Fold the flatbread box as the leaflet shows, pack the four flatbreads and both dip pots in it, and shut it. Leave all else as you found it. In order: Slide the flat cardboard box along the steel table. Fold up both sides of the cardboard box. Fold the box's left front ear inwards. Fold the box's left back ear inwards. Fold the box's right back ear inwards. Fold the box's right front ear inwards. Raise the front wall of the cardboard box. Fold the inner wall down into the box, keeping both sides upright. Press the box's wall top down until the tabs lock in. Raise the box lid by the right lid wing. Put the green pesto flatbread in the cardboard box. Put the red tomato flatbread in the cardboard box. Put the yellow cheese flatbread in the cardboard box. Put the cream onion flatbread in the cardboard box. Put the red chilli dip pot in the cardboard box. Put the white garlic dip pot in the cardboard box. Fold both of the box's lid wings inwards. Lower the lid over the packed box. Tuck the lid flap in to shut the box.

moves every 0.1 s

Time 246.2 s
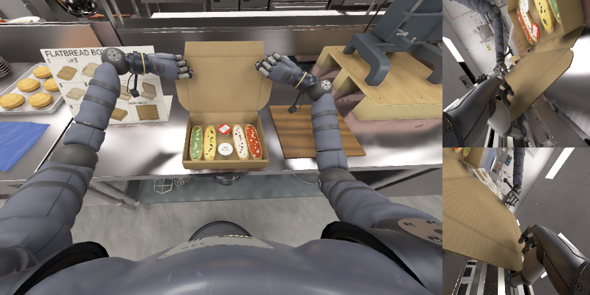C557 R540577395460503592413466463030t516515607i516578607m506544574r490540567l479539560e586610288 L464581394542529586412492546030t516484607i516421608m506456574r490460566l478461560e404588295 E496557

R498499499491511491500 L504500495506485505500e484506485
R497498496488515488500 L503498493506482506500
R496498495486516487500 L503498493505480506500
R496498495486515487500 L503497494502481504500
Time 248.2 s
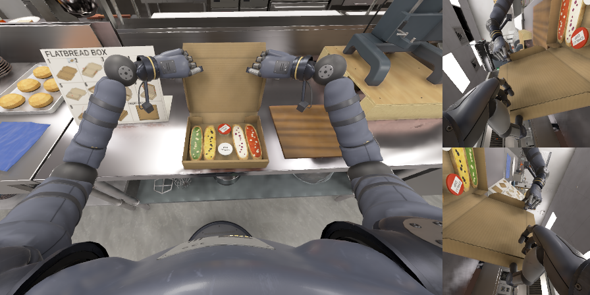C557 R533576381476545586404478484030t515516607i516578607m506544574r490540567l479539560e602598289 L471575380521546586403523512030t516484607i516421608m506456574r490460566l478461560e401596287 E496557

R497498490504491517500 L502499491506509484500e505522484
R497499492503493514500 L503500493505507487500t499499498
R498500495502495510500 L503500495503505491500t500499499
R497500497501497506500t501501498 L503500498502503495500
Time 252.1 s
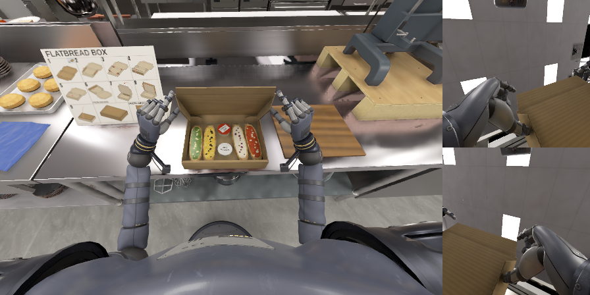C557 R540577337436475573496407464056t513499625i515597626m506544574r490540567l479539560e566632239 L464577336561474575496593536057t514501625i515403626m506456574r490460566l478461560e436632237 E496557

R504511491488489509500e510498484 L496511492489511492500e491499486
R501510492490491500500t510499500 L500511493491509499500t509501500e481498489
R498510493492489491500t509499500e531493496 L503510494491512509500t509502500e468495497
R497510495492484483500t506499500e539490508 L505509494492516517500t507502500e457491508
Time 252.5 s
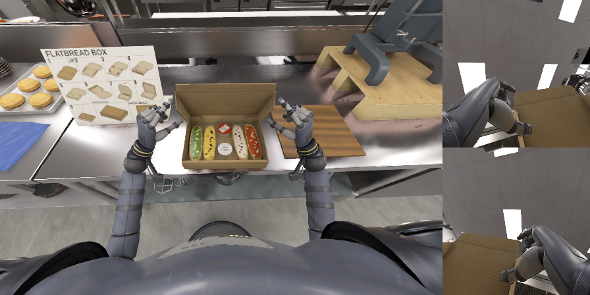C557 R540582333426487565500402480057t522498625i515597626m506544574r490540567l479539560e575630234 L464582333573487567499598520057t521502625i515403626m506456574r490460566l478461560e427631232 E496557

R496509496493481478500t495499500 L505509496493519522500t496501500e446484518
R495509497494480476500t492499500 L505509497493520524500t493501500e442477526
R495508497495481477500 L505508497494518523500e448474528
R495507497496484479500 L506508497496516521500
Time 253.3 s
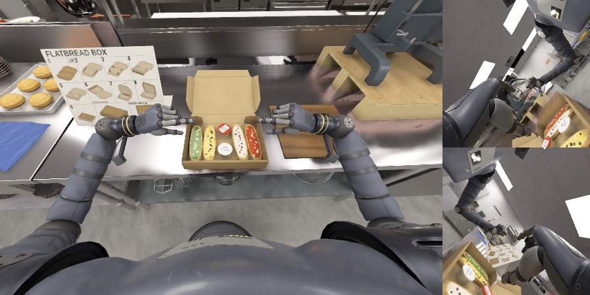C557 R534592328417551523445420475058t515497625i515597626m506544574r490540567l479539560e610610255 L471592327583550525445580524059t515504625i515403626m506456574r490460566l478461560e393612255 E496557

R493508494504489479500 L506509494504511522500
R495508494504490481500 L506508495504509519500
R496506496504493486500 L504506496504507514500
R497504497503496491500e505489511 L503504497503505510500e495489511
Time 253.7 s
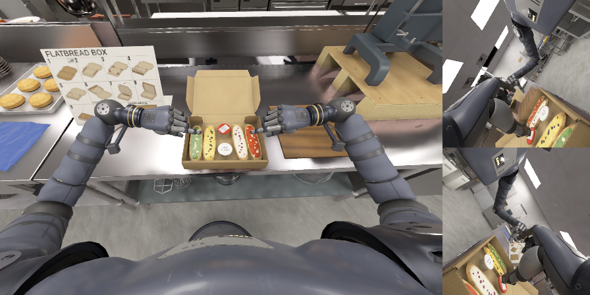C557 R533596326432571516429440462058t515497625i515597626m506544574r490540567l479539560e614603265 L473596325568571518429560537059t515504625i515403626m506456574r490460566l478461560e389604264 E496557

R498502498502497495500
R500500499
R500499500500500500500 L500500499500500500500
hold
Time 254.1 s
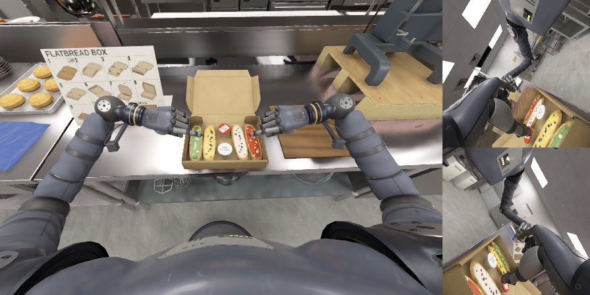C557 R532597325435574515428444459058t515497625i515597626m506544574r490540567l479539560e615601267 L473597325566574518427556539059t515504625i515403626m506456574r490460566l478461560e388602266 E496557

Rt500502500i500498500 L500500500t500499500i500501500
R500501504500501500500t500507499i500491496 L499498506503500500500t500493499i499509497
R501502510500503500500t500511493i500489492 L497495513507499501500t500489494i500510494
R502505521501506501500t500511489i501488485 L494491525513498502500t500489491i500511489
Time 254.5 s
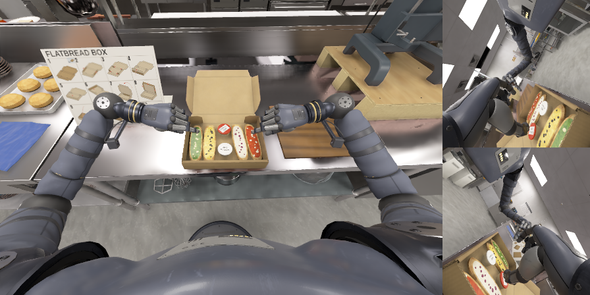C557 R533597329435574518426444461043t515507621i515585620m506544574r490540567l479539560e615601267 L472595329564573524426552542044t515494622i515413622m506456574r490460566l478461560e388602267 E496557

R504507531501509501500t501512486i501491489 L491487537519497503500t501488483i501510484
R505509540501512501500t500513498i501490498m500500498r500500498l500500498 L490485546525496503500t501489495i500507498m500500499r500500499l501500499
R505510547502514501500t499501497i500499496m500500499r500500499l500500499 L488483552529496503500t499501499i500500498m501500500r499500500
R506511553502516501500t500504496i500497498 L487482555530496504500t499499498i500500499m500500501r500500501
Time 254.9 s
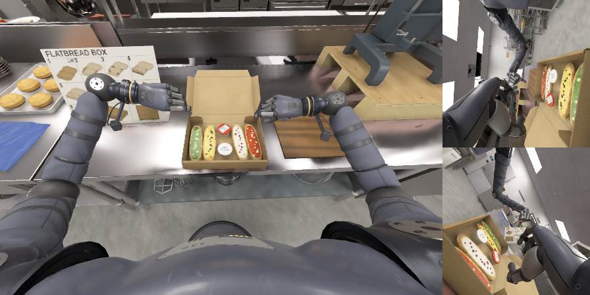C557 R534601345437572529422444473027t515518614i516576613m506544573r490540565l479539559e610603272 L468589348560563549422533553030t516484614i515421615m506456574r490460566l479461559e392599276 E496557

R507512557502518501500t501512492i502489495m500500498r500501498l500500498e487503517 L487482557530495504500t500490495i502511494m500500499r500500499l500500499e510490522
R508513560503519501500t500499496i500502499m500500501r500500501l500500501e485503518 L488484555529495503500t500502499i500499498m499500500r501500500l500500501e511491520
R508513563503520501500t500495498i500505498e481503520 L488485550526496503500t500501500i500500499l500500501
R508513563503520501500i499508499e478502522 L490488541521496503500t500504497i499495498m500500501r500500501
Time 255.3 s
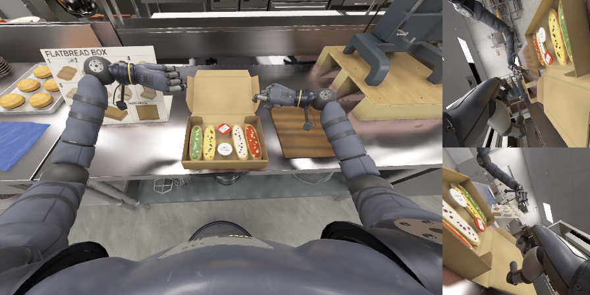C557 R538607372447570547418443493026t516519608i516575609m506543574r490540566l479539559e603605281 L462581373554539575418505556029t516484611i516423610m506456574r491460566l479461560e397595285 E496557

R508513562503519501500e477501523 L493491531516497502500
R508513557502518501500 L496495517510498501500
R508511553502517501500 L498498506t500501499
R507509546502515501500
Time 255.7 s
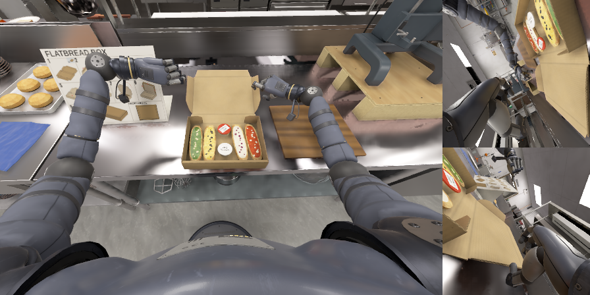C557 R542612401461568563421440515030t516516607i516578608m506544574r490540566l479539560e592604291 L460578382551527582416495554030t516484607i516422608m506456574r490460566l479461560e400594289 E496557

R506508538502512501500
R505506528502509500500
R503503518501506500500
R502501509
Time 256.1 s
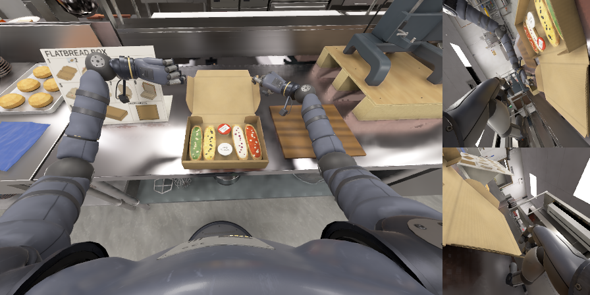C557 R544615412468566567424439523030t516516607i516578608m506544574r490540566l479539560e585602298 L460578382551527582416495554030t516485607i516422608m506456574r490460566l479461560e400594288 E496557

hold
R500500500501501499500
hold
R500500500500500500500
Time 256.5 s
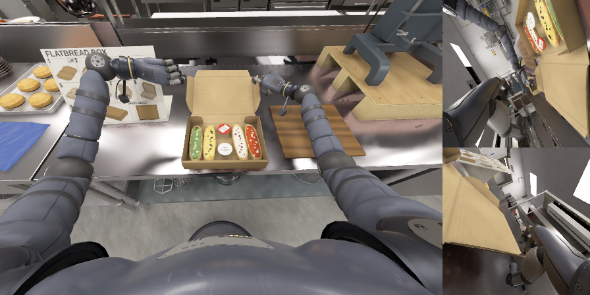C557 R545615412469566568423440523030t516516607i516578608m506544574r490540566l479539560e585602298 L460578382551527582416495554030t516485607i516422608m506456574r490460566l479461560e400594289 E496557

hold
hold
R496504501
R491510503 L500499500
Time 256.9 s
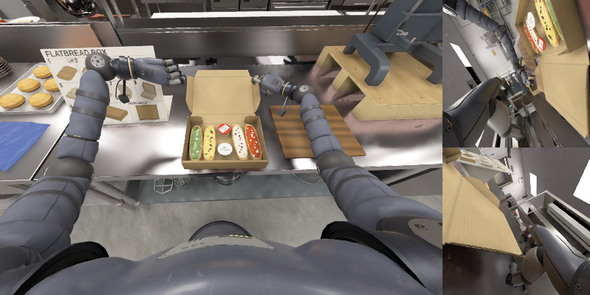C557 R543616413468566568424440523030t516516607i516578608m506544574r490540566l479539560e584602298 L460578382551527582416495554030t516485607i516422608m506456574r490460566l479461560e400594289 E496557

R488514504
R487515504
R488513503498501499500
R489509503497501497500
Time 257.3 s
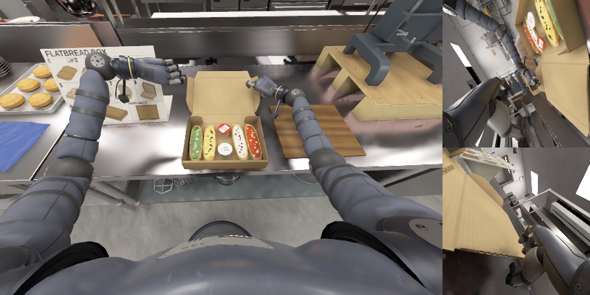C557 R538622414470568567423441525030t516516607i516578608m506544574r490540566l479539560e579603300 L460578382551527582416495554030t516485607i516422608m506456574r490460566l479461560e400594289 E496557

R492505502498501496500
R494503501500501496500
R495497500502500497500
R496490500506499498500
